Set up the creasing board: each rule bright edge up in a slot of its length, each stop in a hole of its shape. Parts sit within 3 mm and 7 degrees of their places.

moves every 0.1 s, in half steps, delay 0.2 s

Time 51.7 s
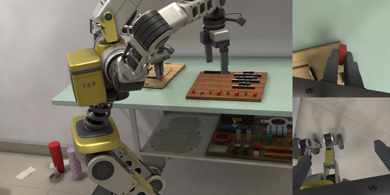C525 R539629569500600500526500403110e492578515 L486692721500600500426500433011e415627743

L447510537499458502500
L464508526501470503500
L480508516502482501500e480502489
L492512506500492500500e489506496
L497514501
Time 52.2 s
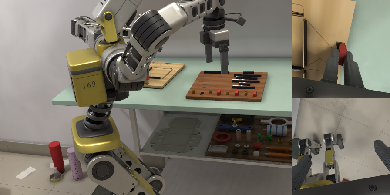C525 R539629569500600500526500403110e492578515 L472694731500600500454500411011e401625737

L500510500500500500500
hold
hold
hold
L500506500
L500514500
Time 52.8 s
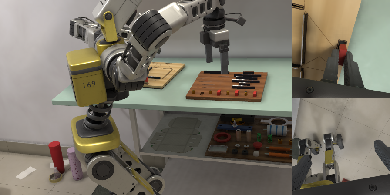C525 R539629569500600500526500403110e492577515 L471696732500600500456500410011e401626737

L500518500
L500518500
L500518500
L500518500
L500514500
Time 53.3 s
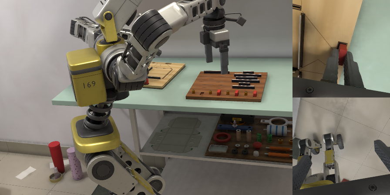C525 R539629569500600500526500403110e492577515 L471700732500600500456500410011e402625738

L500510500
hold
L500502500
hold
hold
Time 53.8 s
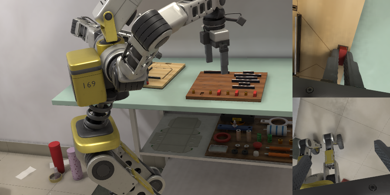C525 R539629569500600500526500403110e492577515 L471703732500600500456500410011e403625738

L500500500500500500515
hold
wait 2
L500496500
L500488500
L505476497500496500500
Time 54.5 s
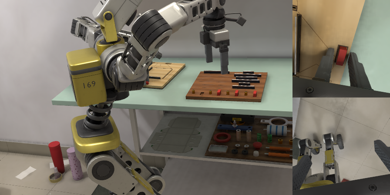C525 R539629569500600500526500403110e492577515 L471703732500600500456500410026e403625738

L513466492500490500500
L530462481500478500500
L551466469500464500500
L567476457500456500500
L578484450500454500500
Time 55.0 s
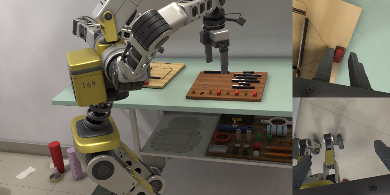C525 R539629569500600500526500403110e492577515 L478694728500600500471500404026e408626740

L584490446500452500500
L588494445500452500500
L588498445500452500500
L586500445501452498500
L586500445499452497500e608502492
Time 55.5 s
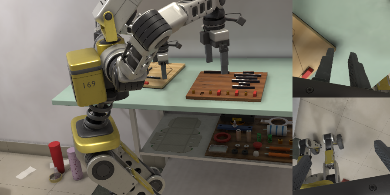C525 R539629569500600500526500403110e492577515 L500692714499600500514500401026e437629747

L586500445498454499500e607500483
L586500447500454500500e606500475
L584500446501452498500
L586500445501452498500
L586500445498454499500
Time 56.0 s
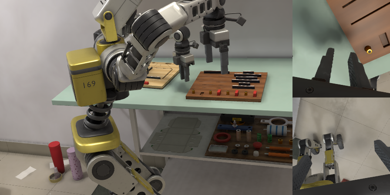C525 R539629569500600500526500403110e492577515 L523692699500600500555501416026e466630742

L586502445498454499500
L586506447501452498500
L578512450501454498500
L567518457501456498500e558508446
L549520468501462498500e542506457
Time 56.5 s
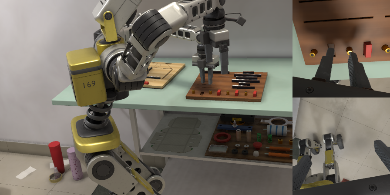C525 R539629569500600500526500403110e492577515 L546693684500600500585500447026e489632728

L532518481501474498500e527506471
L518512491500486500500
hold
L501502498
hold
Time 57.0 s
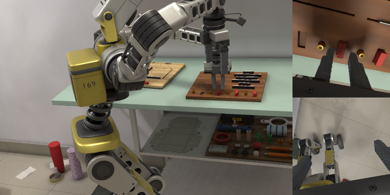C525 R539629569500600500526500403110e492577515 L554697680499600500594501467026e496634720

hold
L499508502500496500500
L499516504500492500500
L499522504
L499520502
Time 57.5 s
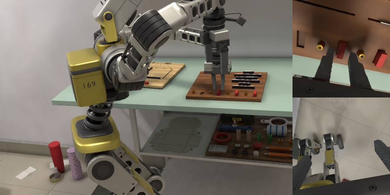C525 R539629569500600500526500403110e492577515 L554699680499600500595501469026e495635720

L500516500
L501510498500500500474
hold
hold
hold
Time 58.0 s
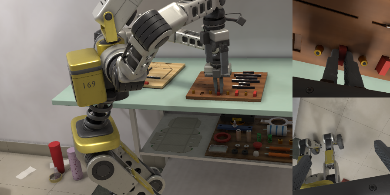C525 R539629569500600500526500403110e492577515 L554702680500600500595501470011e495636720

hold
L500492500
L500484500
L500474500
L497472501
L489472509
L476474519498502499500
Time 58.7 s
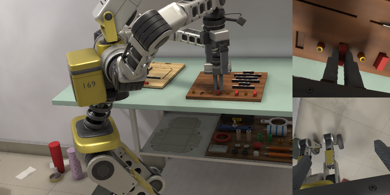C525 R539629569500600500526500403110e492577515 L554698680500600500595501470011e495634721

L454478537
L431484553500502500500e438486559
L414490568e416486568
L402494577500504500500e398486569
L396496581e388490561
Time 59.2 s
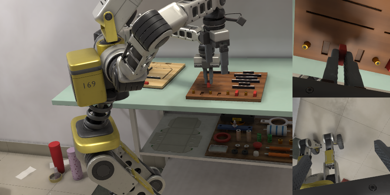C525 R539629569500600500526500403110e492577515 L539692691501600500595499468011e481631734

L396498581499504502500
L395502580
L395502580501502503500
L396500581501502503500
L397500579501504503500
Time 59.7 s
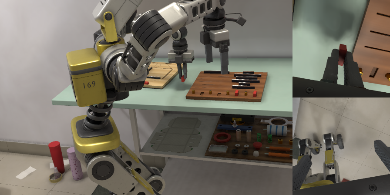C525 R539629569500600500526500403110e492577515 L511692712501600500594499466011e448629746

L397500579
L396500581500502500500
L396500581500502500500
L397500579500504500500e388492458
L397500579e400496451
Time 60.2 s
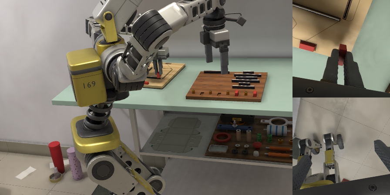C525 R539629569500600500526500403110e492577515 L483692734501600500593499463011e412626742

L399500580e412496449
L396502581501502503500
L397502579501504503500
L397500579500504500500
L397498579500504500500e462502464
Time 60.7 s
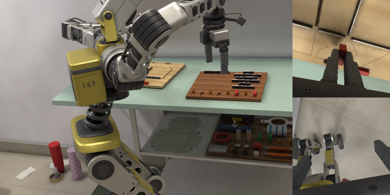C525 R539629569500600500526500403110e492577515 L456692755500600500592500461011e390624729

L396500581
L398502582502504501500
L397502579
L400504576502504501500
L414506568e504510506
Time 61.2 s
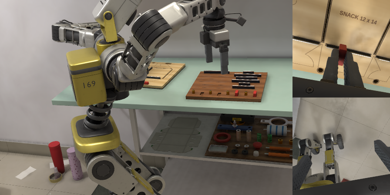C525 R539629569500600500526500403110e492577515 L428692777501600500591499458011e383624722

L430510557501504503500e509516511
L453510539e509512510
L473508523e508504509
L488512511
L497514503500500500500
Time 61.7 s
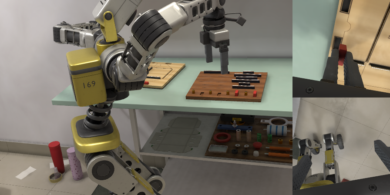C525 R539629569500600500526500403110e492577515 L411694790500600500590500456011e384627724

hold
hold
hold
L500508500
L500514500
L500518500
